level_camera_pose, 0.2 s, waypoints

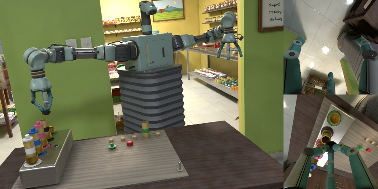R -483 312 1195, 1 100 0, 100 -1 7, 10, tips 0 -12 146, 12 7 146, -11 7 146. L 553 223 1756, 0 100 0, -36 0 -93, 142, tips 0 82 147, 71 -41 147, -71 -41 147. Base. Camera 561, -2 23 97, 100 10 0
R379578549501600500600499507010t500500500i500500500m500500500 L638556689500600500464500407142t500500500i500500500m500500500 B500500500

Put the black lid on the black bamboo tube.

R375580548500600500600500501000t500510495i487493493m513492492
